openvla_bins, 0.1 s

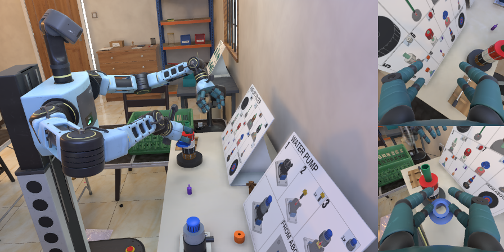R -18 36 1123, 46 22 86, 85 16 -50, 26, tips 19 -21 131, 19 21 131, -19 23 131, -19 -23 131. L 112 -87 1343, 35 92 -18, -87 25 -43, 66, tips 18 41 131, 19 -41 131, -19 -41 131, -19 41 131. Base. Camera 1451, -7 -91 -40

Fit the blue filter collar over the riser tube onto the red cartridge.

129 111 134 129 132 129 60 128 128 128 128 128 128 128 128 128 128 129 128 128 128 128 128 128 128 152 128 128 128 128 128 128 128 128 128 128 128 128 128 128 128
